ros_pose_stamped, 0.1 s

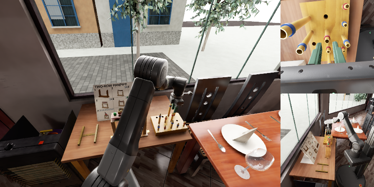R 297 -572 181, 0 0 -100, -94 35 0, 24. Base. Camera -94 -47 766, 70 -41 -59, -51 -86 0
pose: {position: {x: 0.2969, y: -0.5723, z: 0.1808}, orientation: {x: -0.569, y: 0.822, z: 0.002, w: 0.000}}
gripper: {position: 0.0245}
base: {forward: 0.0000, left: 0.0000, turn_left: 0.000}

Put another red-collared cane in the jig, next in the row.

pose: {position: {x: 0.2968, y: -0.5722, z: 0.1644}, orientation: {x: -0.569, y: 0.822, z: 0.003, w: 0.000}}
base: {forward: 0.0000, left: -0.0001, turn_left: 0.000}
